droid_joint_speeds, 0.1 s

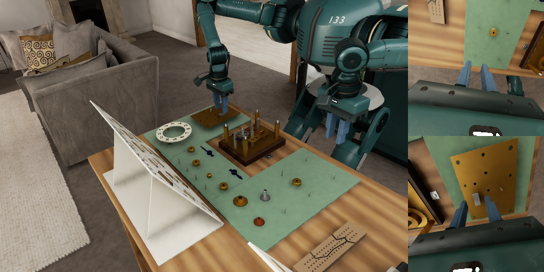R joints 112 46 -126 117 -85 66 -115, 398 -199 59, 0 0 -100, 0 -100 0, 38. L joints 121 64 -115 117 -76 88 -137, 393 286 171, 0 0 -100, -10 -99 0, 22. Torso joints 349. Base. Camera 976 634 621, -42 -72 -56, -82 56 -10

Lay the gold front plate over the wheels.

[-0.27, 0.03, 0.15, -0.02, -0.20, 0.04, 0.06, 0.66, 0.01, 0.01, 0.00, 0.00, 0.01, 0.01, -0.01, 0.80, -0.005, 0.000, 0.000, 0.00]
